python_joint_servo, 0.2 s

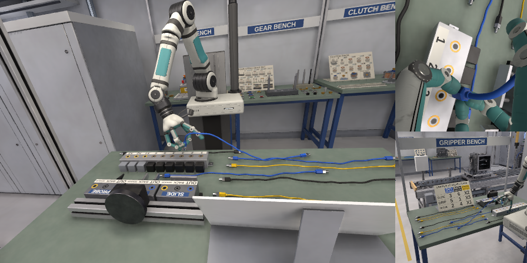R joints 30 16 132 54 42 -40, 472 -78 100, 32 44 -84, 82 -57 2, 11, tips 0 -15 133, 89 -29 145, 6 10 131, -7 11 132, -89 -29 145. Torso joints 659. Base. Camera 1152 87 473, -90 -14 -41, -10 99 -11
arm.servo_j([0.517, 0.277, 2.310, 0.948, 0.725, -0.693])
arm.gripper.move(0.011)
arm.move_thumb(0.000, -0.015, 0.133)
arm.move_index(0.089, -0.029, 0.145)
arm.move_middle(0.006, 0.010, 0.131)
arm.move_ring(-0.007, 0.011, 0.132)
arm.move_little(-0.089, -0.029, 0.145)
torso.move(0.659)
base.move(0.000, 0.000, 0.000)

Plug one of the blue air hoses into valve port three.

arm.servo_j([0.565, 0.333, 2.290, 1.015, 0.735, -0.753])
arm.gripper.move(0.000)
arm.move_thumb(0.000, -0.003, 0.124)
arm.move_middle(0.001, 0.002, 0.125)
arm.move_ring(-0.002, 0.002, 0.124)
arm.move_little(-0.089, -0.028, 0.145)
